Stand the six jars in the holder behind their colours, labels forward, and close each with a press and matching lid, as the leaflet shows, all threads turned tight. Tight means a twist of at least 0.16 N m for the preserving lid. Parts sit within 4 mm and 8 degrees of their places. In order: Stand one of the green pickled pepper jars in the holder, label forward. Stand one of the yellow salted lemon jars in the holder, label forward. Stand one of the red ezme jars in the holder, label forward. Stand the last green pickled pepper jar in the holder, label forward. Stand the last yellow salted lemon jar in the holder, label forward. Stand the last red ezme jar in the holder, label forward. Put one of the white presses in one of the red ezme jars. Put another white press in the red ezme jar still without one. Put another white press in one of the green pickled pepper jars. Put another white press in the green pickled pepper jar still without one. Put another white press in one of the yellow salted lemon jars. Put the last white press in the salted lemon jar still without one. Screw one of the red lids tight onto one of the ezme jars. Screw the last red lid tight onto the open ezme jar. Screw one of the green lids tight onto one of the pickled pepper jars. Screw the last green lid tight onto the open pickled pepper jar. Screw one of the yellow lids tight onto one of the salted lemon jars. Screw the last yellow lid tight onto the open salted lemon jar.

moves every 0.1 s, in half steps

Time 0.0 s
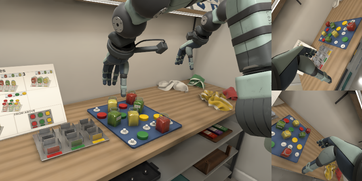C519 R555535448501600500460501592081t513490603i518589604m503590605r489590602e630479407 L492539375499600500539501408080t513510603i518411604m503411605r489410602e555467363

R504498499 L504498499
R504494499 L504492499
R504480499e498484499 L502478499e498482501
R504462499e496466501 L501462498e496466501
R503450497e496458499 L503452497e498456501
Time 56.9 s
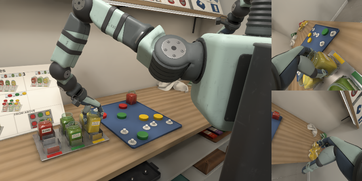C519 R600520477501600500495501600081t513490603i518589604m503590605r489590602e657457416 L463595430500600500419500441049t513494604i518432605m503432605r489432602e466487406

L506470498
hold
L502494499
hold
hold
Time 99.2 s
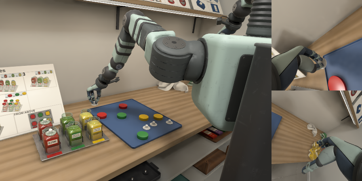C519 R601520477501600499495501600081t513490603i518589604m503590605r489590602e657457415 L452597487500600500590500457005t513471604i520454606m506452605r491465548e501496442

L489428405500502500500
L485436400
L486446396e485430450
L486466387500502500500e482446451
L484484382
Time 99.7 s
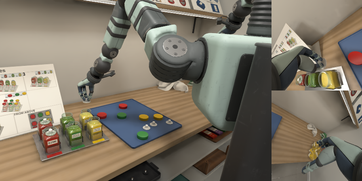C519 R601520476501600499495501600081t513490603i518589604m503590605r489590602e657457415 L448584458500600500590500456005t513471604i520454606m506452605r491464547e496475428

L484494380
L482496382
L482496382500502500500
L485496386
L489496397
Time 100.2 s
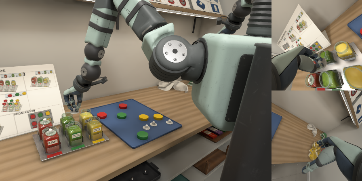C519 R601520476501600499495501600081t513490603i518589604m503590605r489590602e657457415 L444584427500600500589500455005t513471604i520454606m506452605r491464547e484469412

L490496415
L493496440e484498473
L497498461e496504501
L499498482e501504510
hold
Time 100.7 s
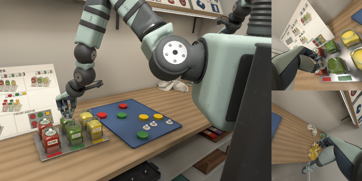C519 R601520477501600499495501600081t513490603i518589604m503590605r489590602e657457416 L442584416500600500589500455005t513471604i520454606m506452605r491464547e480468405

hold
hold
hold
hold
L514508504
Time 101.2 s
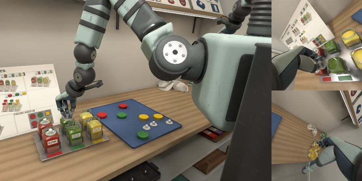C519 R601520476501600500495500600081t513490603i518589604m503590605r489590602e657457416 L442584416500600500589500455005t513471604i520454606m506452605r491464547e480468405

L524520510
L522528510
L517530508
L509528502
L504524499
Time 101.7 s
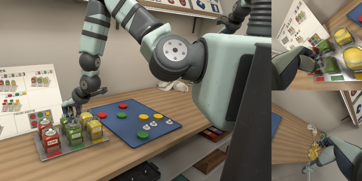C519 R601520477501600499495501600081t513490603i518589604m503590605r489590602e657457416 L446592418500600500589500455005t513471604i520454606m506452605r491464547e477474410

L503520497
L503516497
L501510498
hold
hold
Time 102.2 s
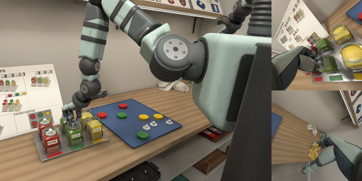C519 R601520476500600500495500600081t513490603i518589604m503590605r489590602e657457416 L446594418499600500589501455005t513471604i520454606m506452605r491464547e475478411

hold
L501500498t501492498i499504498m499503499
L502498499t500497499i500501499m500501499
L501496498t500501500i500499500m500499500
L501494498
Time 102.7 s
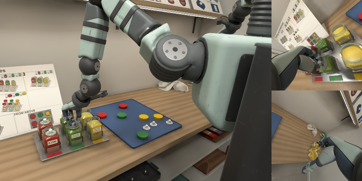C519 R601520477501600499495501600081t513490603i518589604m503590605r489590602e657457416 L446594418500600500589500455007t513472604i521453606m505451605r491464547e475477410

L501494498t500501500i500499500m500499500
L504490499i499500500
L507474502500502500500t500502500i500498500m500498500
L514460511t500506500i500494500m500494500r500500501
L532464532500502500500t500508500i500489499m500491500r500501504
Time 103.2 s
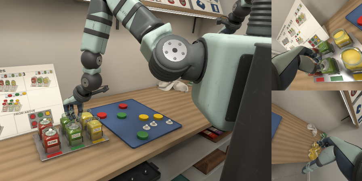C519 R601520476501600500495500600081t513490603i518589604m503590605r489590602e657457416 L448588420500600500589500454016t513476604i520449606m505447605r491465548e479473410

L554478555500504500500t500505500i500492500m500494500r500502505
L573490571498506501500t500501500r500501505
L587496577498506501500r500500504
L597500576500506500500r500500503
L603502568500508500500
